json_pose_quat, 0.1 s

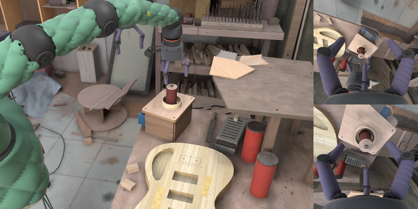R 728 -29 258, 5 3 -100, 0 100 3, 102. L 589 84 372, 0 0 -100, 0 100 0, 102. Camera 69 -880 812, 48 69 -54, 82 -57 0
{"right": {"position": [0.728, -0.029, 0.258], "rotation": [0.026, 0.000, 1.000, 0.014], "gripper": 0.102}, "left": {"position": [0.589, 0.084, 0.372], "rotation": [0.001, 0.000, -1.000, 0.000], "gripper": 0.102}}

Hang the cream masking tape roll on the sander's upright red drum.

{"right": {"position": [0.724, -0.030, 0.274], "rotation": [0.023, 0.000, 1.000, 0.014]}, "left": {"rotation": [0.000, 0.000, -1.000, 0.000]}}
